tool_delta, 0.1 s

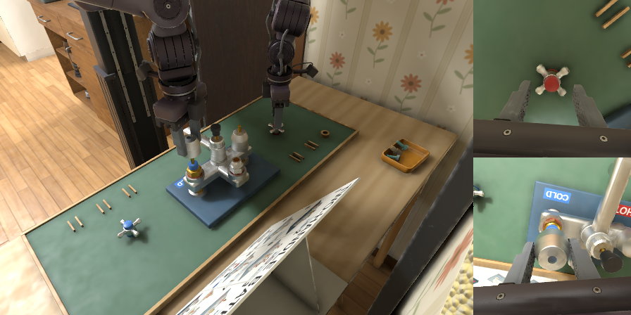R -116 403 508, 0 100 0, 47 0 88, 42. L 101 511 751, 0 100 0, -1 0 -100, 52. Base. Camera 580, -2 66 75, 100 4 0

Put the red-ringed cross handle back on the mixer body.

R500500501500500500490 L500500502 B500500500
